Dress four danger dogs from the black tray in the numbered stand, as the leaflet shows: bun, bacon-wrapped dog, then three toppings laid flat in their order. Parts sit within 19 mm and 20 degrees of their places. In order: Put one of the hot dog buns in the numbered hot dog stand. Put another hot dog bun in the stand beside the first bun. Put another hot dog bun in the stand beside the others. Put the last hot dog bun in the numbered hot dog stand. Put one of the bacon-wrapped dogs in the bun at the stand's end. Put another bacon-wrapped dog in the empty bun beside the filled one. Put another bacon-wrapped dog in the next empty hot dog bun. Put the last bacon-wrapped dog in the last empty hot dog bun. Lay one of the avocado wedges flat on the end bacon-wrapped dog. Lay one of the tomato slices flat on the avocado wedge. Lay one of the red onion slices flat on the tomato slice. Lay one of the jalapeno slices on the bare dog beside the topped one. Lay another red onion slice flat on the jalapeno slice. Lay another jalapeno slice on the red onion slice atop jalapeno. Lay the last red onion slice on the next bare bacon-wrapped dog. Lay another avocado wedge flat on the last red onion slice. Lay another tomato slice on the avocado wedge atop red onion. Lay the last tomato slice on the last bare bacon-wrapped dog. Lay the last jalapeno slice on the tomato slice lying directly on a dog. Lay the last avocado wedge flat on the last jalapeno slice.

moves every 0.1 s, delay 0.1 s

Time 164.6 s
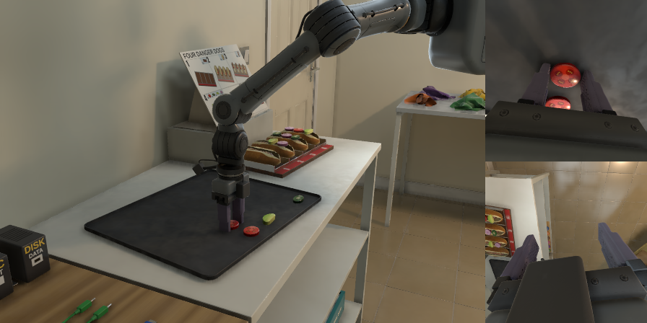C518 R681501676500600500597500476094e748427636 L493628513500600500555500583048e548507504

L500500500
L500500500500500500497
hold
hold
L500491500
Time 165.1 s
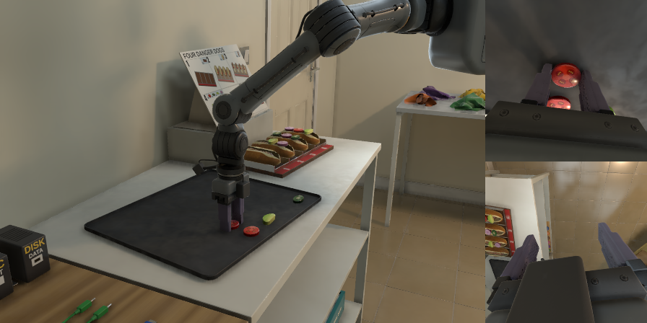C518 R681501676500600500597500476094e748427636 L493628513500600500555500583043e548507504

L500481502
L502473511
L504470523e508485493
L506477538e503491498
L509486550e496497504
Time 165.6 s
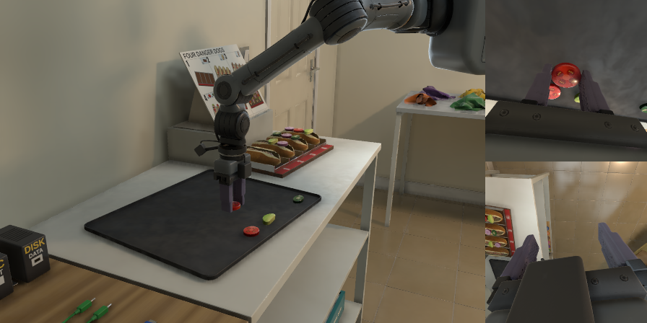C518 R681501676500600500597500476094e748426636 L495615523500600500555500583043e550500501

L510493556e491503509
L510495556
L510494556
L510494555501501500500e483506518
L510495555e482506521
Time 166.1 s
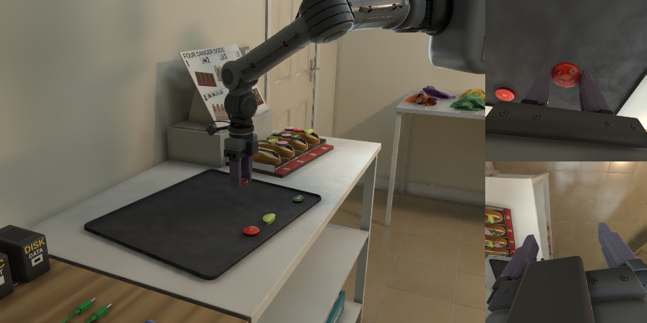C518 R681501676500600500597500476094e748426636 L501611553500600500556500583043e543502508

L510495555e480505526
L510494555e480504528
L510495555e479501532
L511495554e478502538
L510494555500501499500e480501540
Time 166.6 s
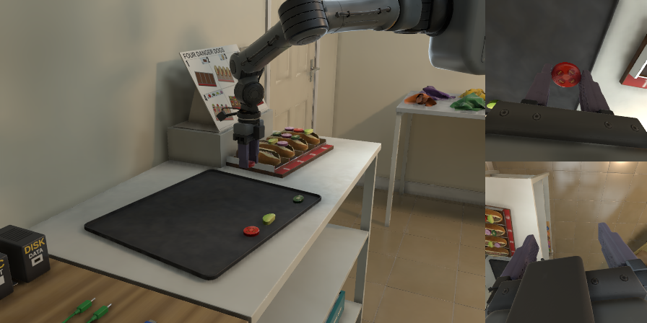C518 R681501676500600500597500476094e748427636 L506608583500600500556500583043e532504525

L509495556
L510497555
L511499555
L510500555
L510500555500501500500
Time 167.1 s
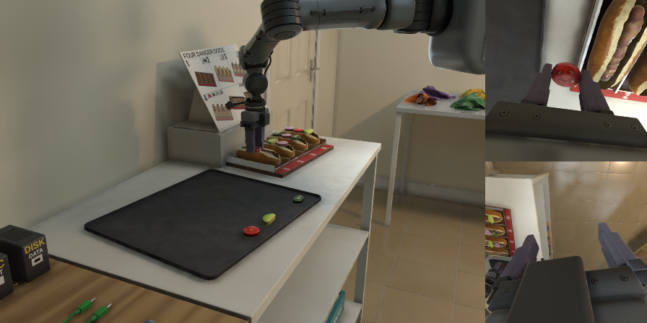C518 R681501676500600500597500476094e748426636 L512607614501600500557500582043e524502551

L510499555
L510499555
L510500554e503498553
L510501553e507497553
L508500549e510500547
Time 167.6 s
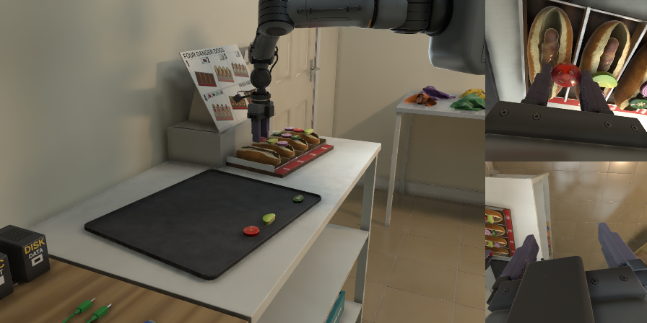C518 R681501676500600500597500476094e748427636 L518607644501600500557500582043e525501580

L507503538
L505505526500501501500
L502503513
hold
hold
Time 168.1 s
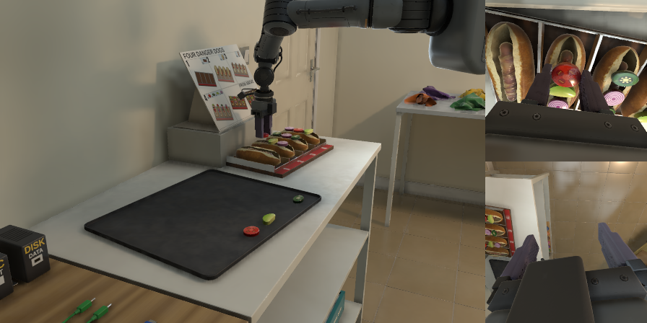C518 R681501676500600500597500476094e748426636 L520608656500600500558500581043e528502593

L500500500
L500501500500499500500
L500504500500496500500
L500508500500493500500
L500510500500492500500
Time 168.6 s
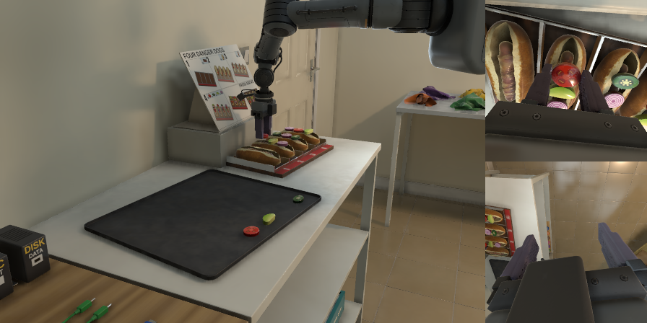C518 R681501676500600500597500476094e748426636 L520610656500600500553500585043e528504593

L500510500500493500512
L500506500
hold
hold
hold
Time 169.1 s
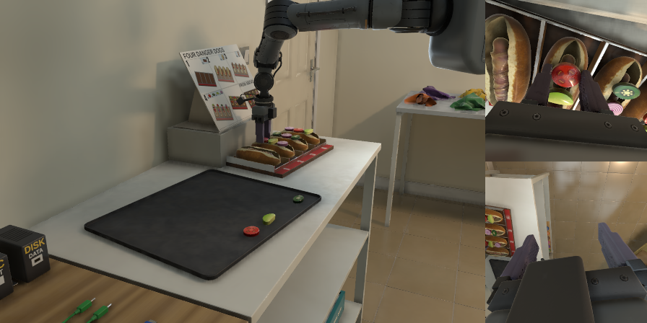C518 R681501676500600500597500476094e748426636 L520613656500600500548500588050e529505594

hold
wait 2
L500493500
L500487498
L498485484
L496489468
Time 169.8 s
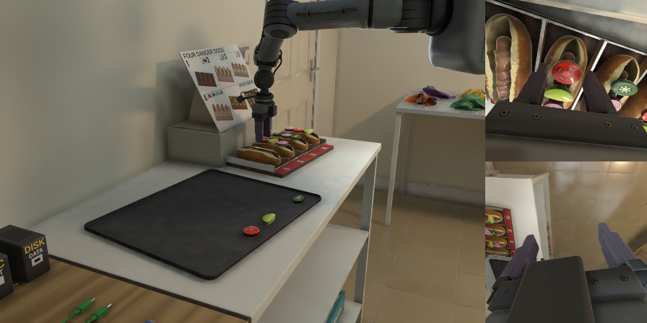C518 R681501676500600500597500476094e748426636 L520610656500600500548500588055e528504592

L495494454500500499500
L495498450
L494500447
L494500447500500500500
L494500447
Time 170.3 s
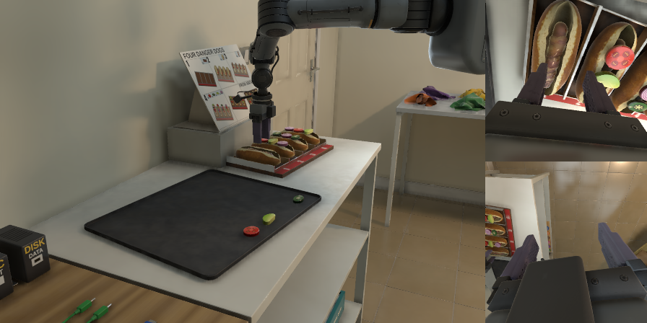C518 R681501676500600500597500476094e748426636 L517607630500600500548499588055e523502562

L494501447
L494501447
L494500447
L494500447e516504451
L495501447e518504452
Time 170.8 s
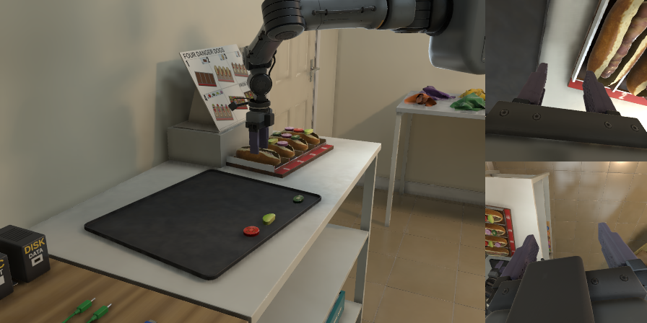C518 R681501676500600500597500476094e748427636 L513607600500600500548500588055e528503534

L495501448e520502456
L494501447e522501459
L494501447e524501461
L494502448
L494501447
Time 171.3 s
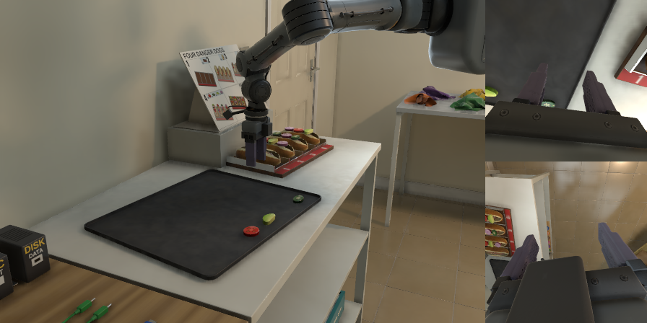C518 R681501676500600500597500476094e748427636 L510607571501600500548499588055e540503512

L494501447e525494471
L494501447e524496474
L494502448e523493479
L493501447e520492481
L494501447e520494483
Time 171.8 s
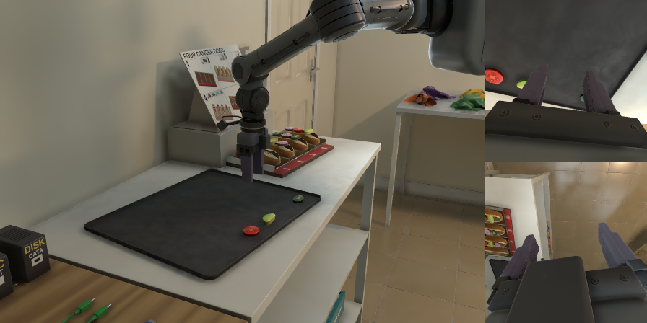C518 R681501676500600500597500476094e748427636 L507608542501600500548499588055e553499498

L495501447e518494486
L494501448e515493488
L494502451e511495492
L495504456e508498494
L496508467e503501497
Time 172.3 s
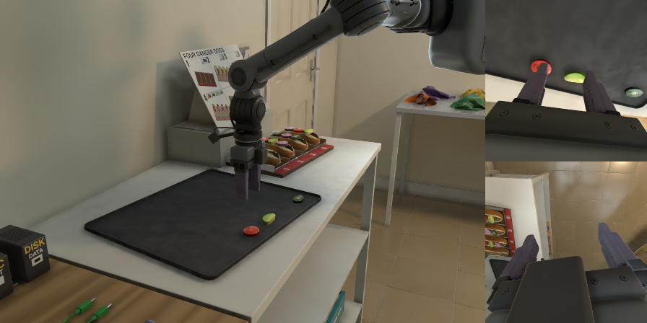C518 R681501676500600500597500476094e748426636 L503609514501600500548499588055e560497493

L497511479e500506499
L499508491e499504499
hold
hold
hold
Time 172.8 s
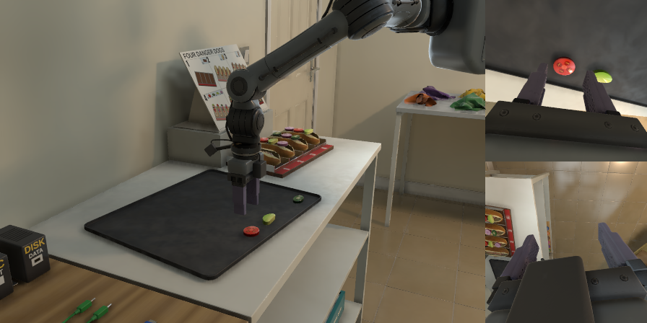C518 R681501676500600500597500476094e748426636 L503612506501600500548499588055e560498493

L503509498
L506519496499499501500
L508526496499498501500
L508528497500498500497
L504525499500499500496e499518502
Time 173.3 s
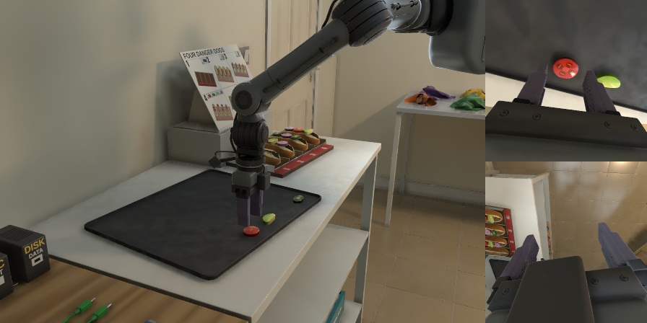C518 R681501676500600500597500476094e748426636 L506622504500600500546500589055e560503493

L501518499
L500510500
L500503500500500500497
hold
L500500500500500500497
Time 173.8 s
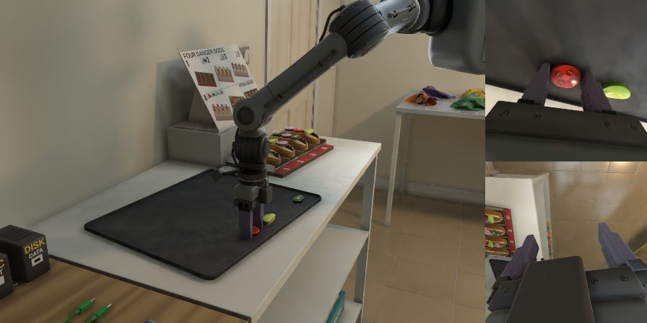C518 R681501676500600500597500476094e748426636 L506628504500600500546500589048e560507494

hold
L500500500500500500497
hold
hold
hold
L500491500
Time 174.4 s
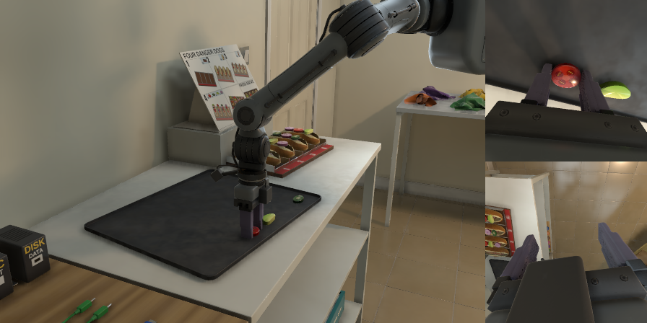C518 R681501676500600500597500476094e748426636 L506628504500600499546500589043e560507494

L500481502501500500500
L501472511
L503469524500501500500
L505477539e501491499
L507487551500502500500e495500503
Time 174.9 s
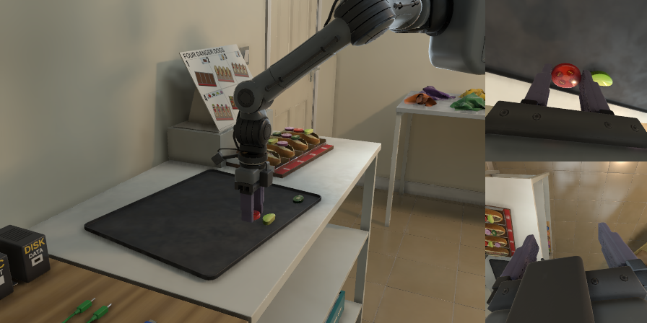C518 R681501676500600500597500476094e748427636 L507615512500600500547500588043e562499492

L508493556e487502508
L507494557500502500500e482504512
L507495556500502499500e480506515
L507494556501502499500e479507517
L507494556501502500500e478505519
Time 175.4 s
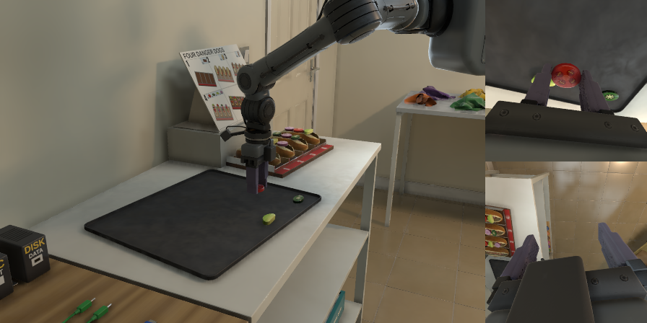C518 R681501676500600500597500476094e748427636 L511612539500600500549500587043e555501497

L507495555500502500500e475506524
L508495555e474506527
L507495556500502500500e473505531
L508495555e472502536
L508495556500502500500e473501539
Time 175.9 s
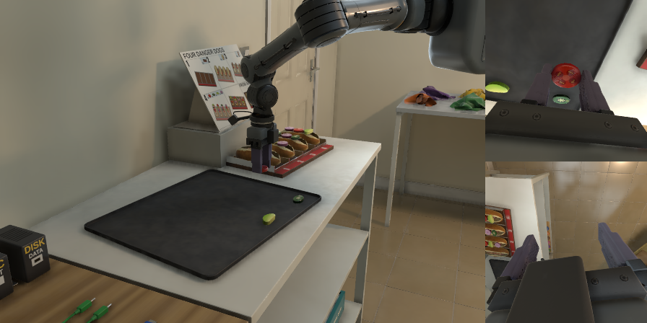C518 R681501676500600500597500476094e748426636 L515609572500600500553500585043e538504515

L507495556e474501544
L507497556500502499500
L507498556501502499500
L507499555501502500500
L507500553500502500500
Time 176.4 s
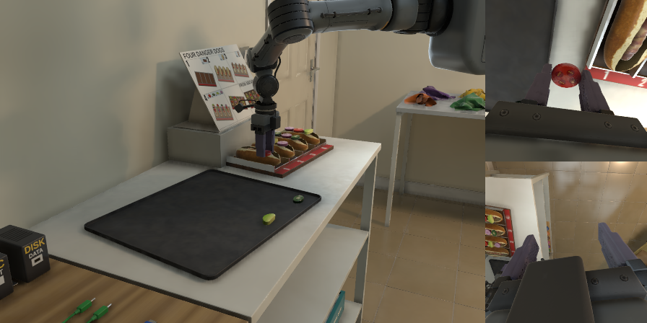C518 R681501676500600500597500476094e748427636 L519607603500600500555499583043e526503541

L507501550500502500500
L506503539500502500500
L504505526
L501503513
hold
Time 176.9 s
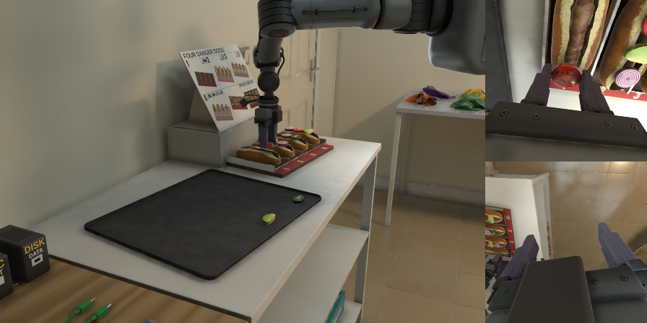C518 R681501676500600500597500476094e748427636 L522608624501600500558500582043e523502560

L500500499
hold
L500502500
L500509499500501501500
L500515499500501501512e499499508
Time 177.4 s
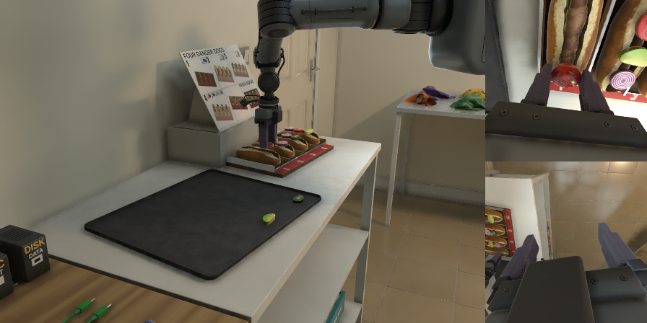C518 R681501676500600500597500476094e748427636 L522609625500600500558500582043e523502561

L500512500e500499507
hold
hold
hold
hold
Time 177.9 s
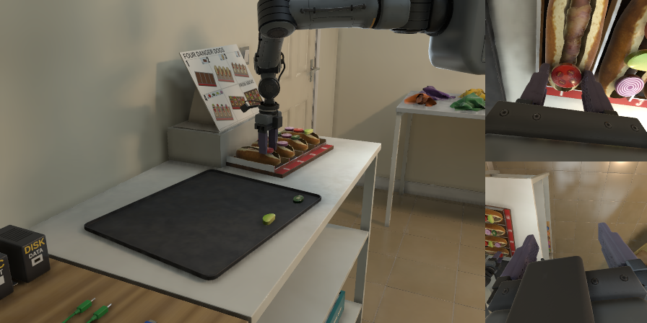C518 R681501676500600500597500476094e748426636 L522613624500600500558500581055e523502563

hold
hold
L500493500
L500487497
L503485483500499500500
L507488467499498500500
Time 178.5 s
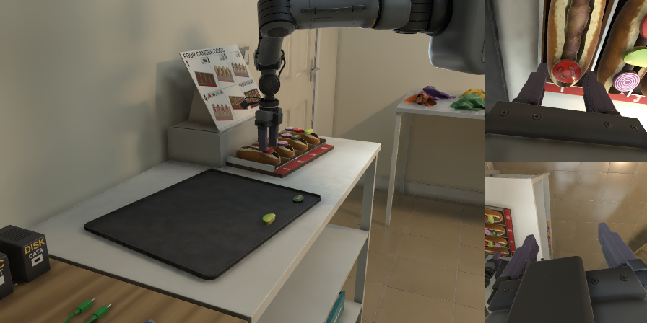C518 R681501676500600500597500476094e748427636 L523608622499600500558500581055e523502558

L510494455499497499500
L511498450500497499500
L512500446500497500500
L512501446500497500500e521505444
L511501447500497500500e525505447
